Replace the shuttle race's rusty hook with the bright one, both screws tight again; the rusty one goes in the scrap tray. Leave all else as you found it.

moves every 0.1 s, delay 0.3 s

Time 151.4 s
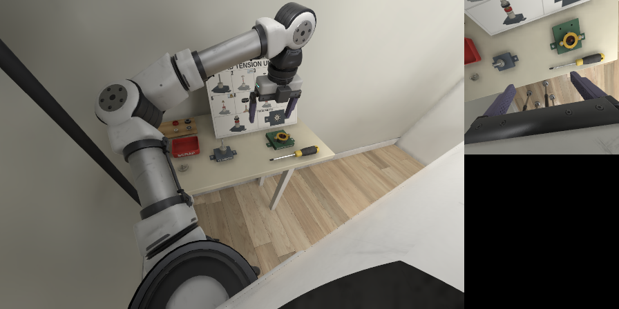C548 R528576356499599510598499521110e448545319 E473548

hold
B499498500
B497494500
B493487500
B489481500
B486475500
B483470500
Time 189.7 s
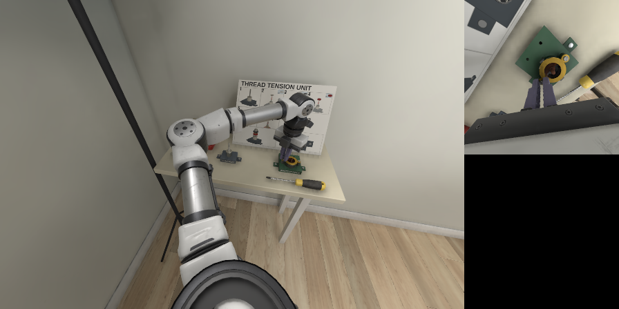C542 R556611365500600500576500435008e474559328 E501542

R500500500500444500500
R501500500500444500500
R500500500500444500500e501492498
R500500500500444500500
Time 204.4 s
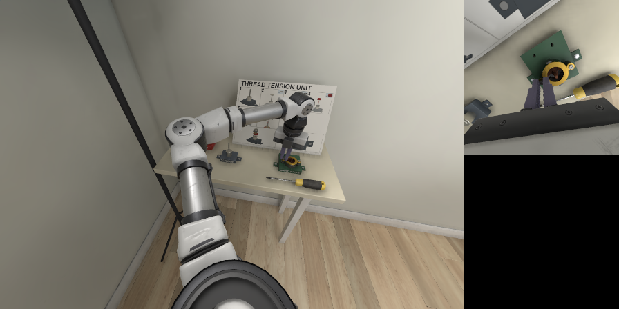C542 R556613368500600500592500461008e473559331 E501542

R500500499500444500500
R500500499499444500500
R500500500499444500500
R501500500499444500500
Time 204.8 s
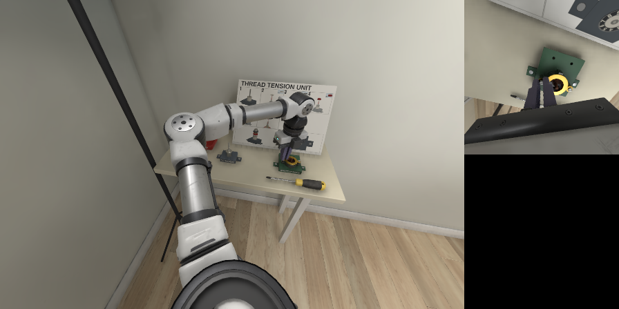C542 R556610365500600500591499542008e474553326 E501542

R501500500500444501500
R501500500500456501500
R500500500500478500500
hold
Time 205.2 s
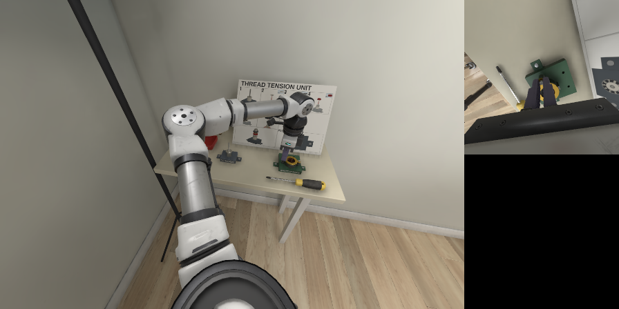C542 R556610365501600500531500595008e475548325 E501542

hold
R501500500500500500510
R501500500500500500508
hold
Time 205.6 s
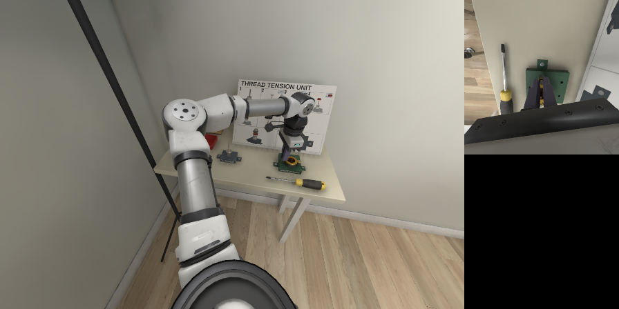C542 R556610365500600500491500600008e476545324 E501542

hold
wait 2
R499500500500504500500
R500500500500522500500
R500500500500541500500e496514504
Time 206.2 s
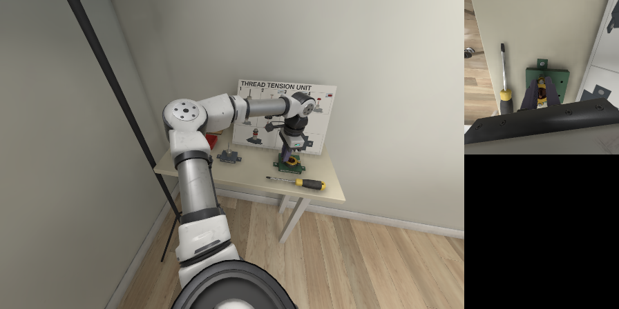C542 R556610365500600500491500600016e476545324 E501542

R500500500500551500500
R500501500500552500500
R500500500500552500500
R500500500500553500500
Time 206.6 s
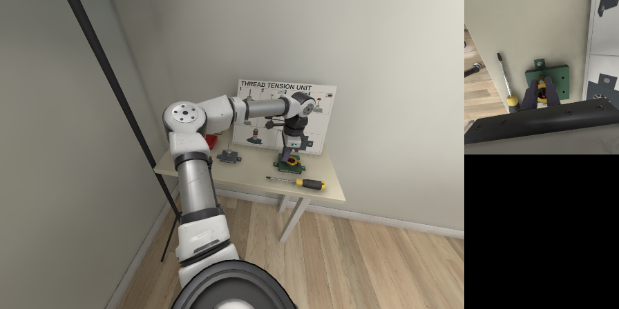C542 R556610365500600500522500598016e475548325 E501542

R499500500500553500500
R500500500500553500500
R500500500500553500500
R500501500500552500500
